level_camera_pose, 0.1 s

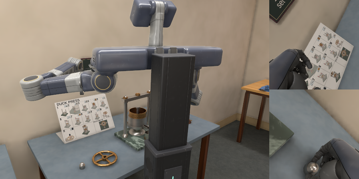R 172 719 1520, -1 100 0, -73 0 68, 16, tips 15 26 124, 15 69 125, 6 44 74, -10 40 66, -22 39 60. L -315 393 1222, 0 100 0, 5 0 -100, 29, tips 16 -17 107, 16 -77 108, 6 -44 74, -9 -40 66, -21 -39 60. Base. Camera 740, 1 28 96, 100 -2 0
R543680630499600500427500568016t500500500i500500500m500500500r500500500l500500500 L421598555500600500505500400029t500500500i500500500m500500500r500500500l500500500 B500500500

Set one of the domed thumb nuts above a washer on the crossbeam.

R543680630499600500427500568000t502518495i503483495m500500497r500500498l501500498 Lt500499500m500500499
